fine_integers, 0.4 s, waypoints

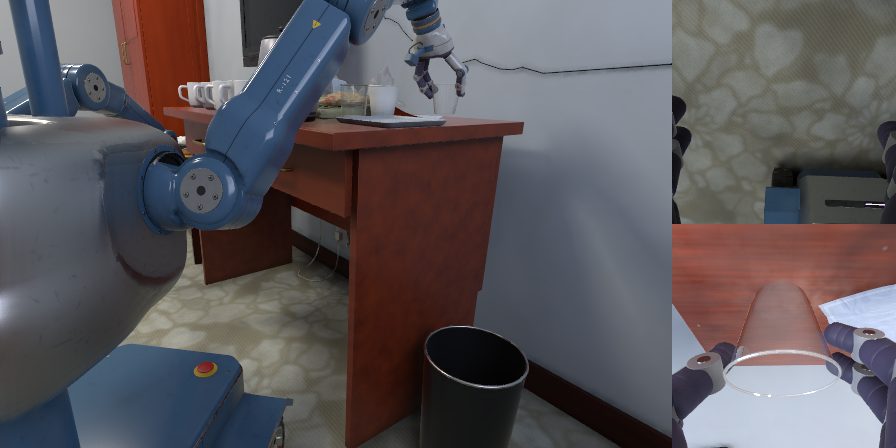R 589 -559 831, 42 -35 -84, 64 76 0, 60, tips 0 -41 146, 12 35 147, -12 37 147. L 659 225 445, 0 0 -100, 0 -100 0, 126, tips 0 75 145, 12 -74 147, -12 -74 147. Camera -422 -472 825, 94 15 -32, 17 -99 1
58907,-55925,83119,8887,24267,-2592,5985,0,-4068,14566,1152,3517,14663,-1151,3737,14657,65898,22484,44537,31416,-2,-56,12610,0,7515,14544,1151,-7409,14653,-1152,-7409,14653

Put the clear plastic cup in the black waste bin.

53685,-60513,86890,10845,24218,-2117,4397,0,-3716,14566,1151,3245,14642,-1151,3480,14646,65992,22510,44579,31415,-2,-31,12610,0,7515,14544,1151,-7409,14653,-1151,-7409,14652
